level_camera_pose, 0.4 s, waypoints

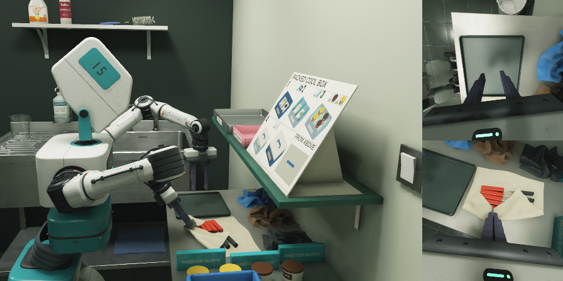R -72 625 1316, 51 84 19, 36 0 -93, 2. L -38 587 1572, 0 100 0, 95 0 32, 44. Base. Camera 673, 0 24 97, 100 -1 0
R482656579551584519536500407002 L491647643500600500595500532044 B500500500

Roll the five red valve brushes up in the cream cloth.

R481659579555581521536500407000
